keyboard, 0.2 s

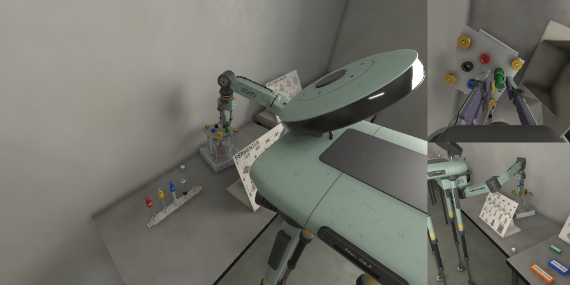R 47 592 937, 0 100 0, 87 0 -49, 28. Base. Camera 862, -3 61 79, 100 4 0

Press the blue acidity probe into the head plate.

-
